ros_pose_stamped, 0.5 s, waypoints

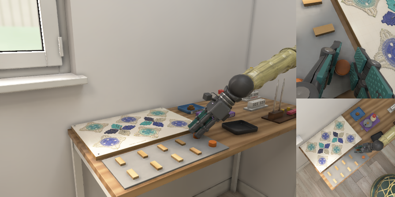R 654 -214 42, 58 29 -76, 46 -89 1, 27. Base. Camera 388 571 390, 51 -82 -27, -85 -53 0
pose: {position: {x: 0.6540, y: -0.2145, z: 0.0415}, orientation: {x: -0.911, y: -0.222, z: -0.340, w: 0.077}}
gripper: {position: 0.0266}
base: {forward: 0.0000, left: 0.0000, turn_left: 0.000}

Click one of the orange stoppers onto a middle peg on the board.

pose: {position: {x: 0.6991, y: -0.1961, z: 0.0767}, orientation: {x: -0.917, y: -0.195, z: -0.342, w: 0.069}}
gripper: {position: 0.0149}
base: {forward: -0.0002, left: 0.0000, turn_left: 0.000}
